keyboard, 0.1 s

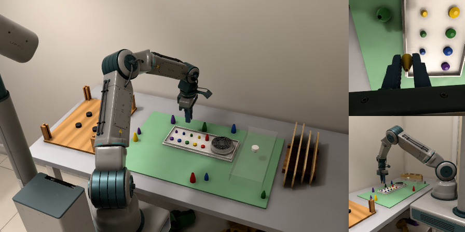R 27 940 1269, 0 100 0, -35 0 -94, 16. Base. Camera 1026, -2 59 81, 100 4 0

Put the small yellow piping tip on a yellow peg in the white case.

> d12 f8 s15 e1 x15
